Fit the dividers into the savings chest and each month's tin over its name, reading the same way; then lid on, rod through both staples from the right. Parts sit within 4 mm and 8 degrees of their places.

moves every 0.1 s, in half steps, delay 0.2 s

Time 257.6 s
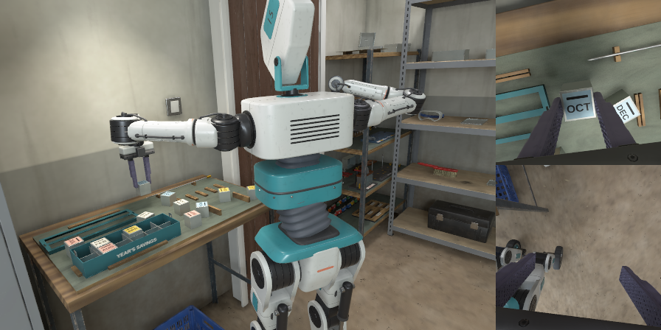C517 R592587599500600500593500538128e660541576 L385609567499600500574500568046e405539492

L532500380499498497500
L533500378
L533500378497496498500
L533500378
L533500378e559542393
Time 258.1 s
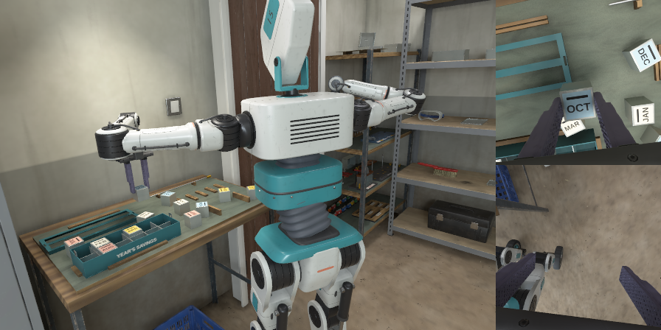C517 R592587599500600500593500538128e660541576 L394606533499600501572500569046e411546460

L533500378498498499500e570548402
L532500380499496497500e581526403
L532502383e591488405
L528504390497498498500e591466416
L523506407e583476435
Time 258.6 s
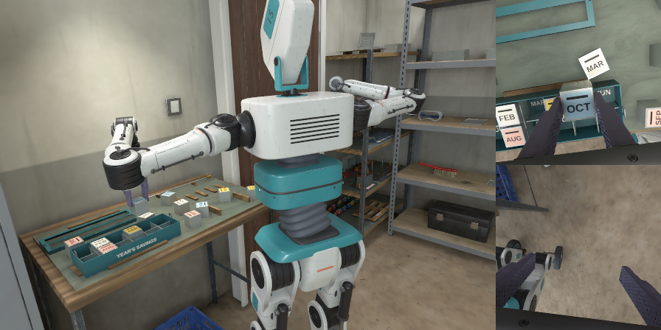C517 R592587599500600500593500538128e660540576 L403607503500600501570499571046e432553431

L515516442e553492463
L506524473e528500484
L501516494
L501506498
L500502500
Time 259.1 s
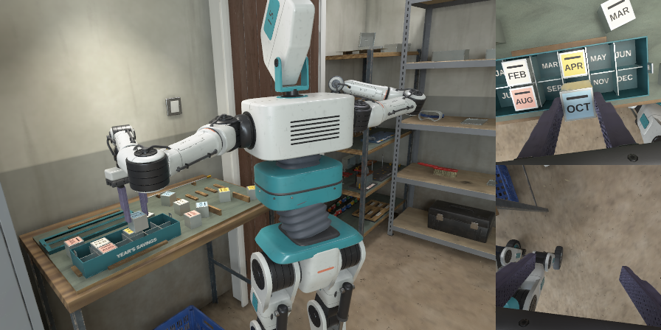C517 R592587599500600500593500538128e660540576 L407610486501600500570500571046e445550422

hold
hold
hold
L500522500
L502544501
L499542502
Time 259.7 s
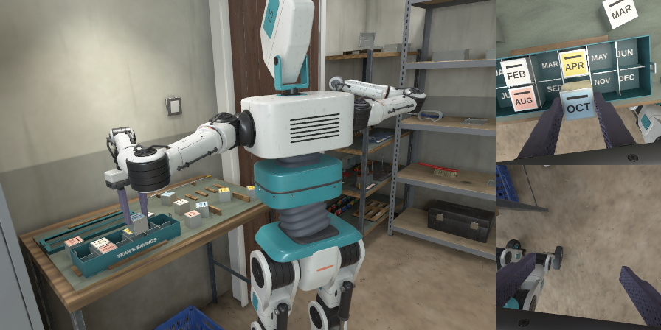C517 R592587599500600500593500538128e660540576 L407611486501600500570500571046e445550422

L497530501
L499530502e501510498
L500534500
L500530500
L500522500
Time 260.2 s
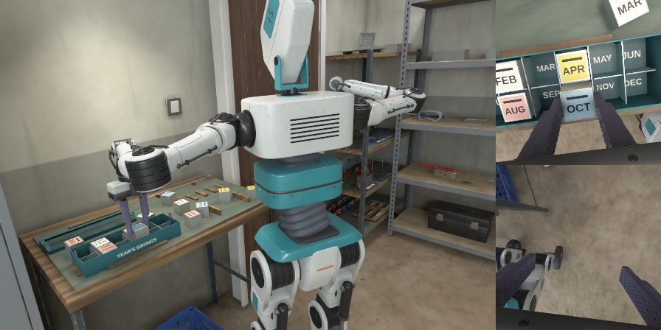C517 R592587599500600500593500538128e660541576 L407622487501600500570500571046e445551422

L500512500
hold
hold
hold
L500500500500500500510
L500500500500500500506
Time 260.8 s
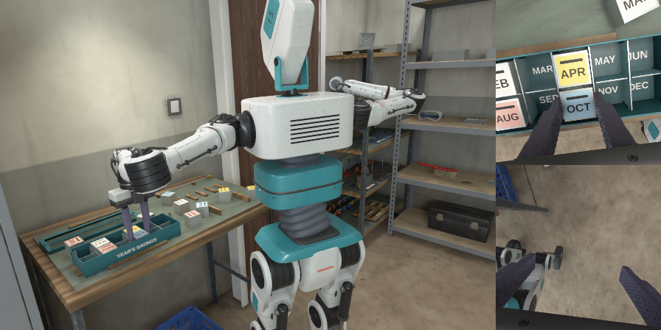C517 R592587599500600500593500538128e660540576 L407626487501600500570500571046e444551422

hold
hold
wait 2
L500490500
L502472501
L507460520
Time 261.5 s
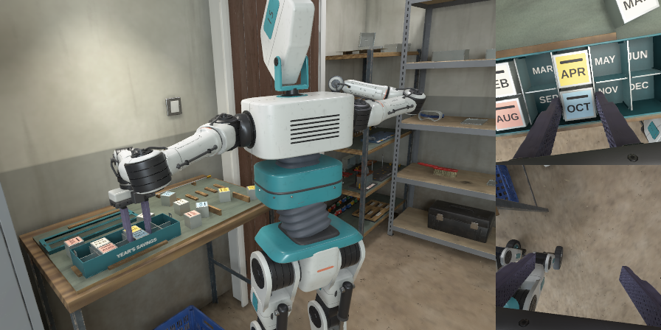C517 R592587599500600500593500538128e660540576 L407626487501600500570500571052e444550422

L515458550e466504520
L526470584500502500507
L536488610
L542498625500502500500
L542500628500504500500
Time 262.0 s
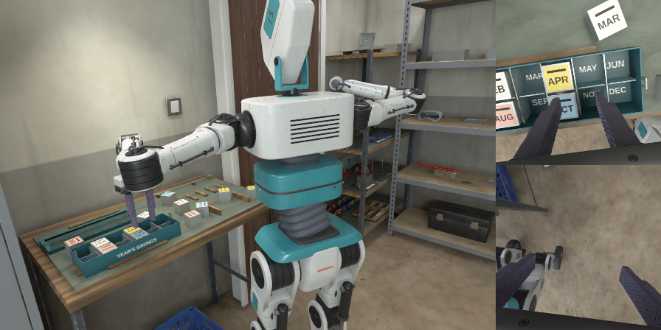C517 R592587599500600500593500538128e660540576 L411617500500600500570500571052e431549431

L542500628
L541500629503502499500
L540502624503502499500
L537506613503504499500
L528514585
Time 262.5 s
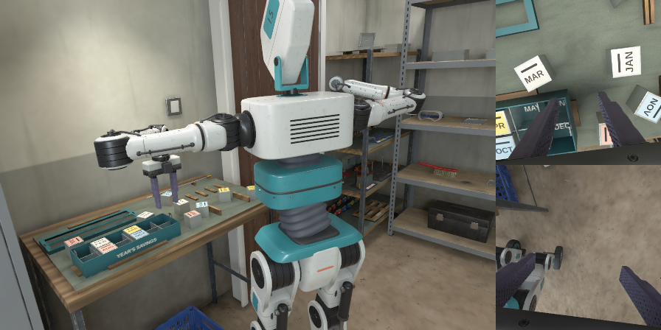C517 R592587599500600500593500538128e660540576 L423617536500600499572501569059e408544466

L514526547
L505526519
hold
hold
L498500499
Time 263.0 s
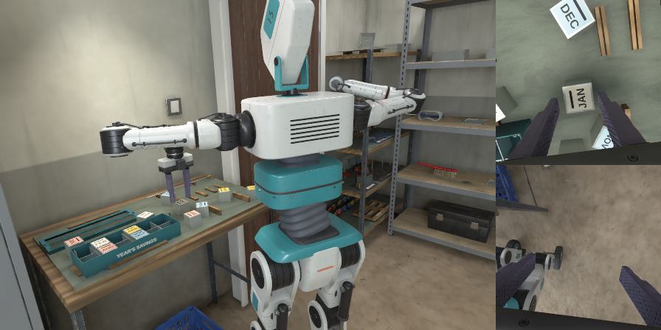C517 R592587599500600500592500538128e660540576 L428622551500600500573500568059e405544480

hold
hold
L500510500
L501520498
L500524500
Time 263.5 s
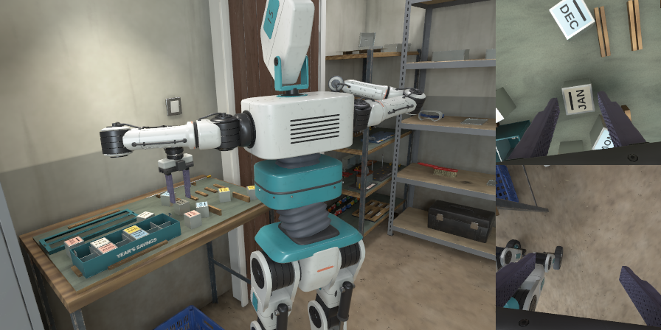C517 R592587599500600500593500538128e660540576 L428622551500600500573500568059e405544480

L500522500
L500514500
L500504500
hold
L500500500500500500478
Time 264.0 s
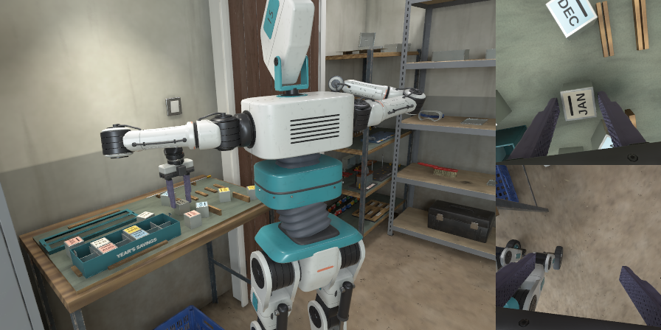C517 R592587599500600500593500538128e660540576 L428627551500600500573500568059e405545481

hold
hold
hold
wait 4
L500480500
L500456500
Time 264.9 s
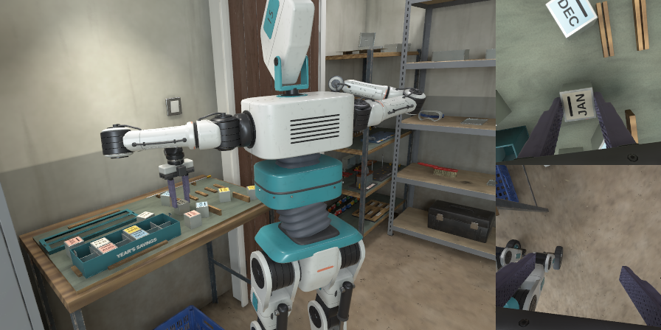C517 R592587599500600500593500538128e660540576 L428627551500600500573500568046e405545481

L498426496
L493408489500502500500
L473424459498518499500
L449456427497534501500
L433482404500546500500
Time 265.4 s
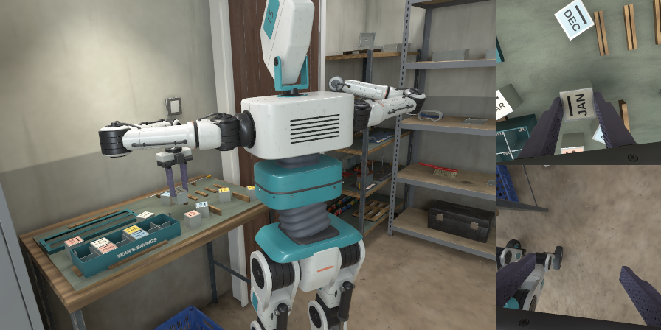C517 R592587600500600500593500538128e660540576 L425609547500600500577500564046e406543474

Re502500501 L425496393500554500500e544528387
L423500389497560501500
L424500390497564501500
L421502388499564502500
L421502388499564502500e556520435
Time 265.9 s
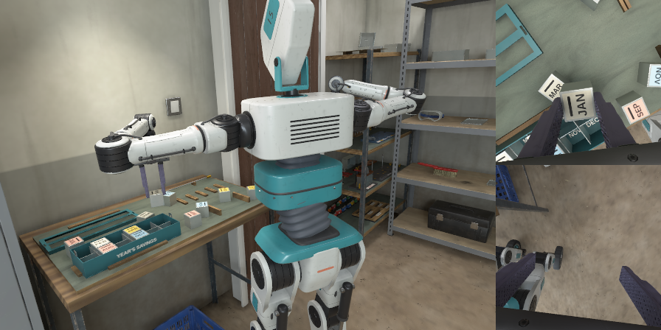C517 R592587599500600500593500538128e660540576 L405606518501600500598499517046e419549445

L421500388499566502500e546518452
L420500390498564503500e542512459
L423500389498562503500e535492467
L422500391499560502500e526476475
L424502395499554502500e515484486
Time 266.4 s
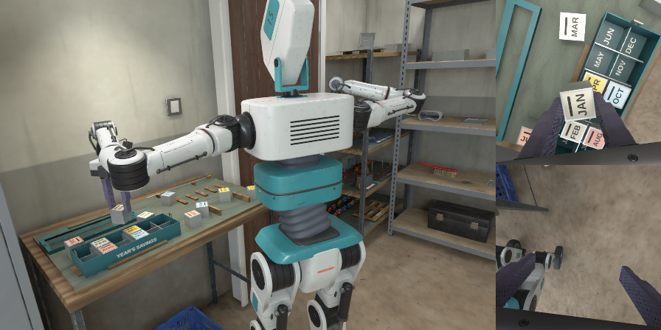C517 R592587599500600500593500538128e660540576 L387606491501600501593499464046e432552431

L432504409498544503500e505496496
L454516439498528503500e500500500
L477526471499514502500e501496498
L490520490e500500500
hold
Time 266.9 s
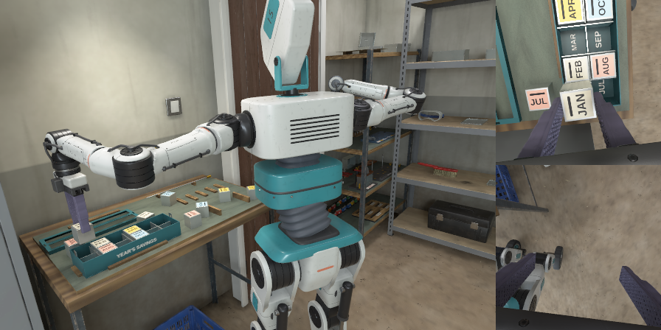C517 R592587599500600500593500538128e660540576 L371609468501600501572500431046e434550429

hold
hold
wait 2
L499500502
hold
L501500503
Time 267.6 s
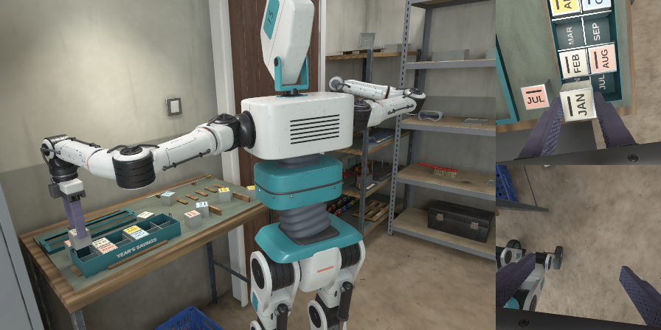C517 R592587599500600500593500538128e660540576 L370611467500600500572500430046e434550429

hold
hold
hold
L498522499
L499544497
L501542498
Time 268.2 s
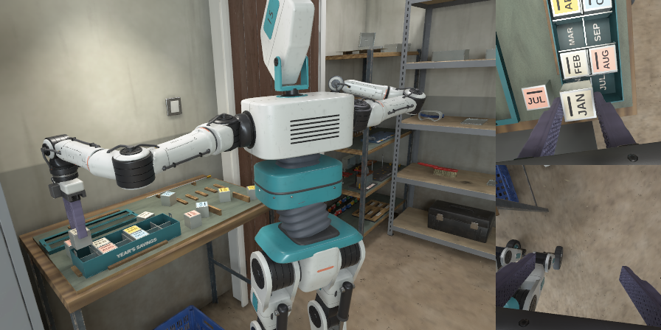C517 R592587599500600500593500538128e660540576 L370613468500600500572500430046e434550429

L502528497
L503524499
L500526500
L500518500
L500506500
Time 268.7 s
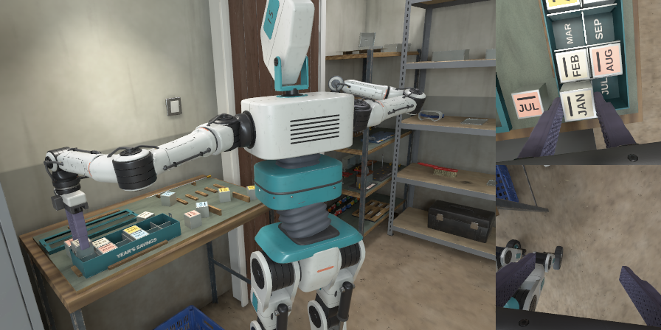C517 R592587599500600500593500538128e660540576 L370621467500600500572500430046e435551429

hold
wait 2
L500500500500500500510
L500500500500500500506
hold
hold
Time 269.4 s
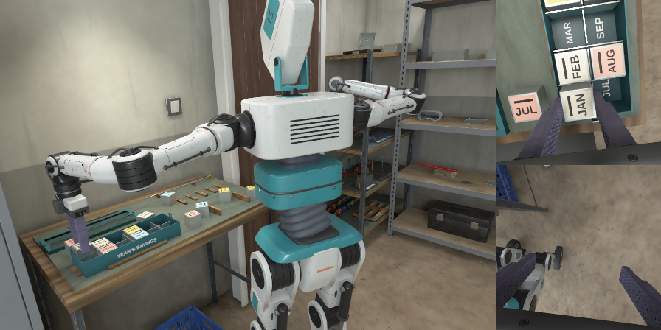C517 R592587599500600500593500538128e660540576 L370623467500600500572500430046e435551429

L500496500
L501484503
L505470512500498500507
L519472539500496500500e495504504
L535482568498492499500
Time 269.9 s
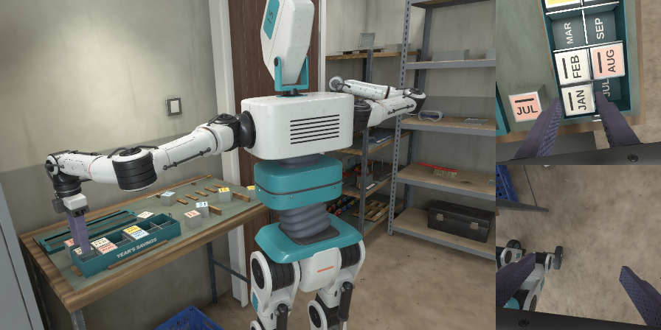C517 R592587599500600500593500538128e660540576 L370620468500600500572500430052e435550429

L549492592498486499500
L556498608500484500500
L557500613500484500500
L557502613501482498500e459498539
L557502613503482499500e456500549
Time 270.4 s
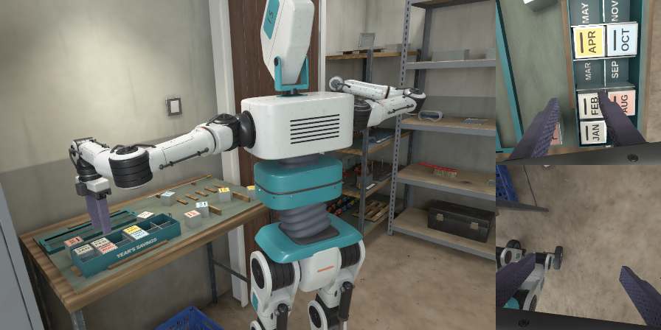C517 R592587599500600500593500538128e660540576 L382617490500600499579500438059e429550434

L558500612503482499500e453492554
L553504601500484500500e453490563
L545510586500488500500
L527518557503492499500
L512530523
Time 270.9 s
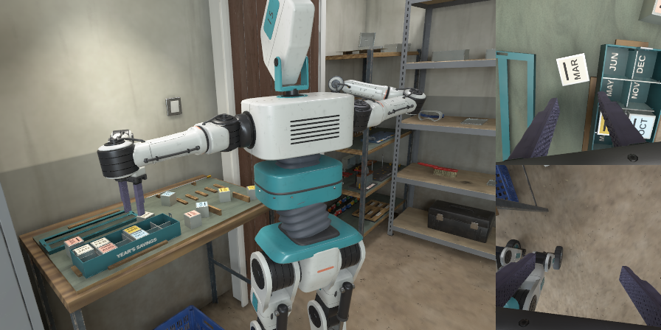C517 R592587599500600500593500538128e660540576 L397618520499600499587500451059e416548450

L502520504
L500506500
hold
hold
hold
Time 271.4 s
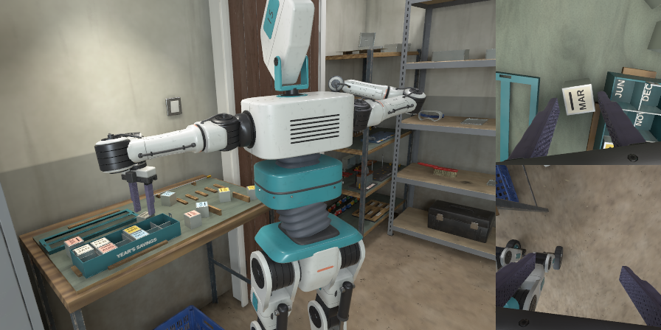C517 R592587599500600500593500538128e660540576 L400622525500600500589500454059e415547452

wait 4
L499510497
L499520497
L501524498
L500522500
L500512500
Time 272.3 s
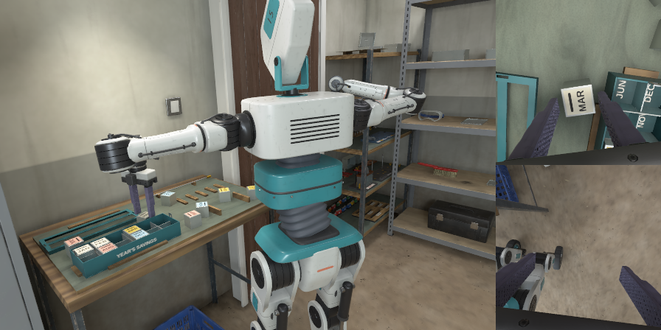C517 R592587599500600500593500538128e660540576 L400626525500600500589500454059e415547452

L500504500
hold
L500500500500500500478
hold
hold
hold
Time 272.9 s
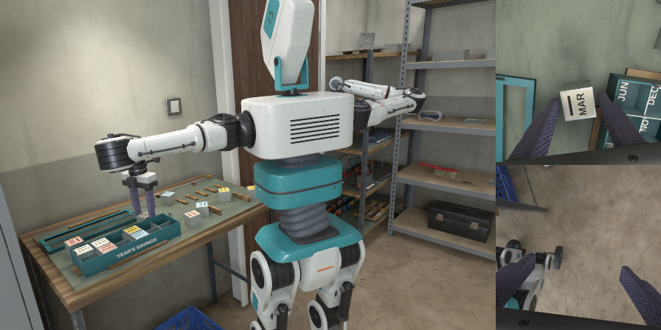C517 R592587599500600500593500538128e660540576 L400627525500600500589500454046e415547452

hold
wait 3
L500482500
L500458500
L499426497
L497406489
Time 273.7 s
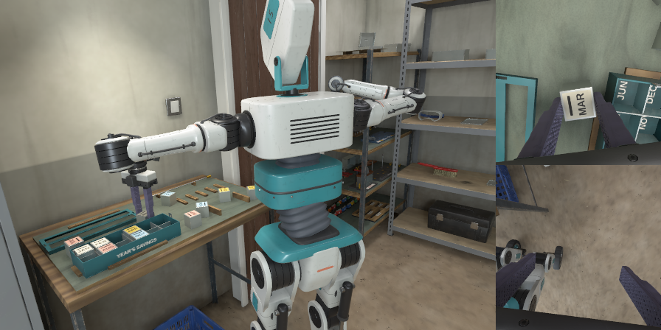C517 R592587599500600500593500538128e660540576 L400621525500600500589500454046e415547451

L488424456498508499500
L477456420498518499500e538522446
L467482392500524500500
L464494378500528500500
L466500382498528499500
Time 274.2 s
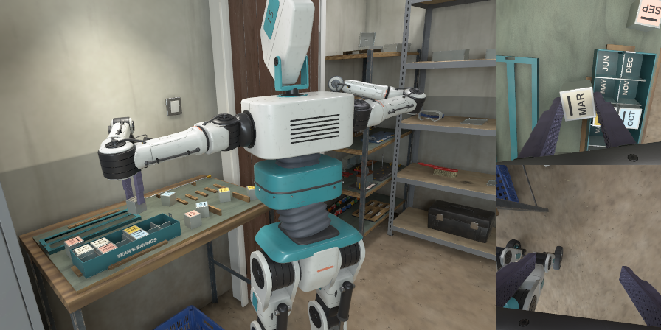C517 R592587599500600500592500538128e660540576 L395607509500600501583500444046e423551440

L471506398497524501500e555496448
L481518432499514502500e537488468
L489526466499506502500
L495518488
L498506499
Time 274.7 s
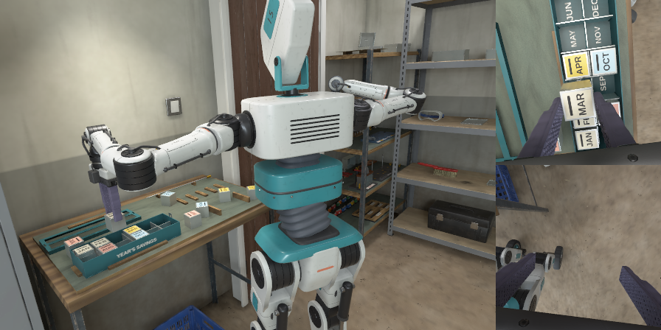C517 R592587599500600500593500538128e660540576 L389610486500600501572500430046e436551428

hold
hold
L501522503
L501544503
L501540498
L502528497
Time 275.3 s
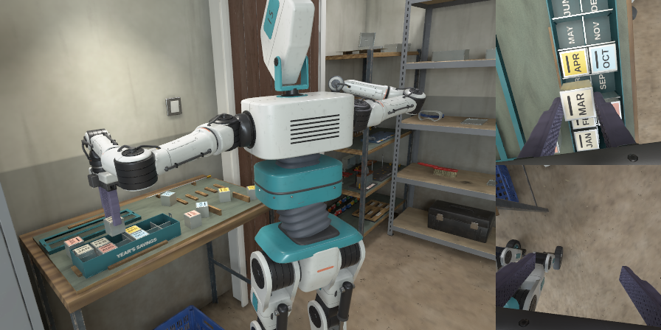C517 R592587599500600500593500538128e660540576 L389614486500600500572500430046e436550428

L501528498
L500528500e499508502
L500518500
hold
hold
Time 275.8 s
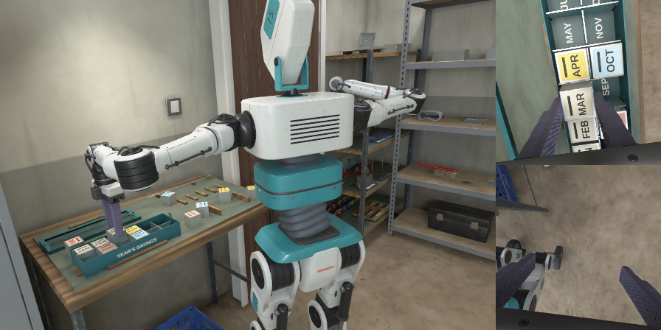C517 R592587599500600500593500538128e660540576 L389623486500600500572500430046e436551428

hold
L500500500500500500510
L500500500500500500506
hold
hold
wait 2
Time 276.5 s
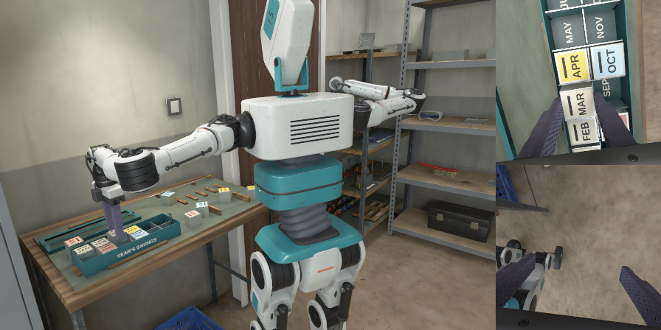C517 R592587599500600500593500538128e660540576 L389623486500600500572500430052e436551428

L502492501
L502476504
L517470519500502500507
L539476545500506500500
L558486568500510500500e478500518
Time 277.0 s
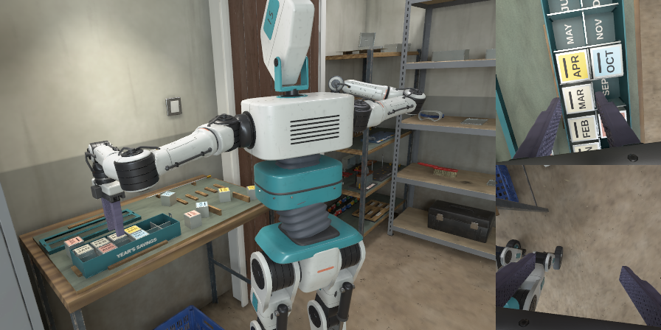C517 R592587599500600500593500538128e660540576 L390619488500600500571500430052e436551428

L574494584500514500500e467504530
L582500590499516497500
L584502594499516497500
L584502594501516498500
L584500594503516499500
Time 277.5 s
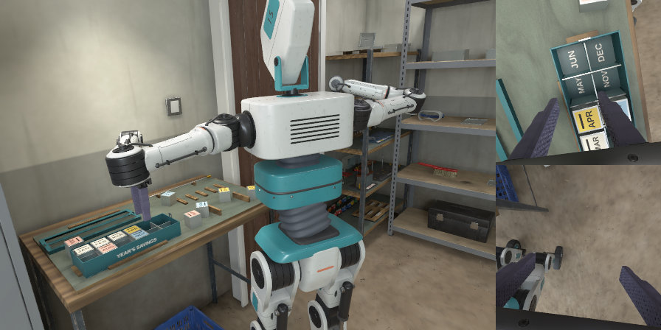C517 R592587599500600500593500538128e660540576 L410617510500600499562500421059e425549437

L586500595501516498500
L587500593501516498500
L589500590501514498500
L592500585501512498500
L597500581501514498500e474480639
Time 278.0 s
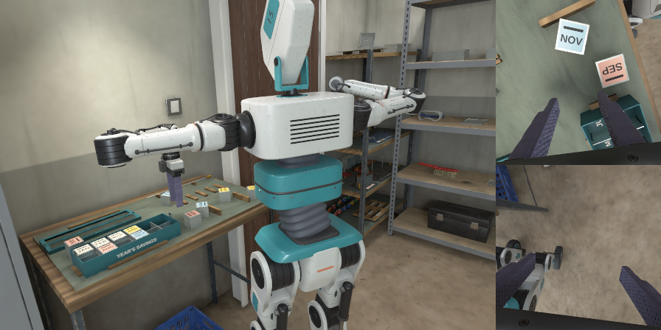C517 R592587599500600500593500538128e660540576 L434617536500600499549500413059e408545466

L601498578503514499500
L603498575503514499500
L605500569501516498500
L606500568501516498500e534488642
L606500568501516498500e551488637
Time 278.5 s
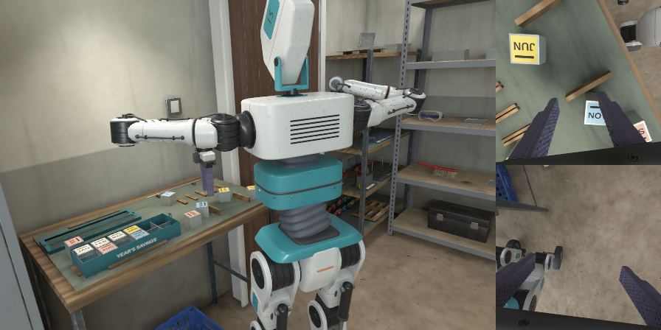C517 R592587599500600500593500538128e660540576 L461617557500600500537500407059e407540507

L606498568501516498500e563492628
L606498568501516498500e572498617
L602502563501516498500e576502601
L590508556501514498500
L566516542503508499500
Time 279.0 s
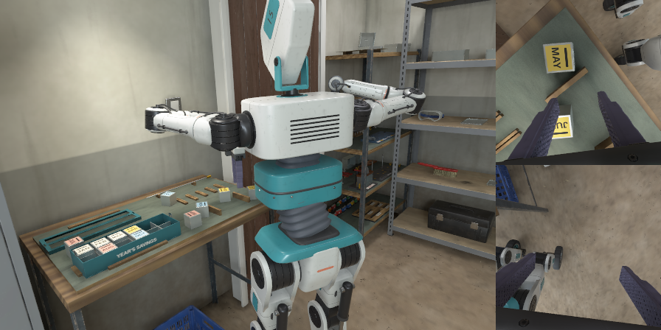C517 R592587599500600500593500538128e660540576 L493617577500600499521499402059e425539542

L535526524503504499500
L511526509
hold
hold
hold
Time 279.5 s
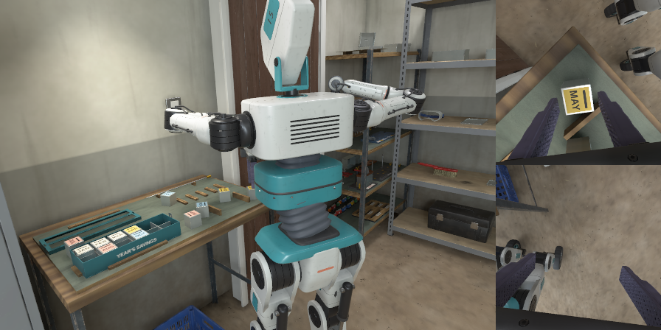C517 R592587599500600500592500538128e660540576 L500622581500600500519500402059e433542550

L499510502
L499520502
L498524499
L498522499
L499514502
